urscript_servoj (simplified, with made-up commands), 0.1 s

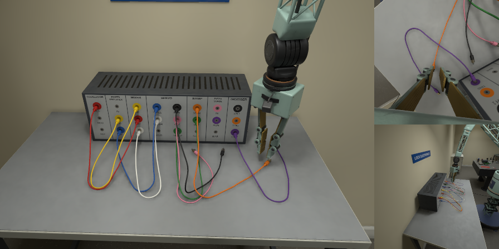R joints -2 45 120 -7 13 50, 702 11 62, 4 -3 -100, 65 76 1, 22. Torso joints 236. Base. Camera -8 254 619, 84 2 -55, 3 -100 0
servoj([-0.0312, 0.7847, 2.0910, -0.1262, 0.2257, 0.8644])
rq_move(223)
set_torso([0.236])
set_base([0.000, 0.000, 0.0000])

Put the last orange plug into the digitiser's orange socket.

servoj([-0.0236, 0.8001, 2.1035, -0.1905, 0.1992, 0.9552])
set_base([0.000, 0.000, -0.0003])
